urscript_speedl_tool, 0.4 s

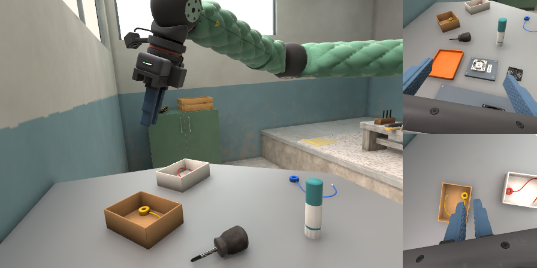R -108 63 473, -36 93 10, 27 0 96, 13. L 197 127 112, -50 41 76, 86 33 39, 110. Camera 260, -2 21 98, 100 7 0

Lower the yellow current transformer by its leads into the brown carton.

speedl(in_tool([-0.064, 0.125, -0.062, 0.07, -0.01, -0.18]), a=5) # right
rq_move(225) # right
speedl(in_tool([0.001, 0.000, 0.001, 0.00, 0.00, 0.00]), a=5) # left
rq_move(0) # left
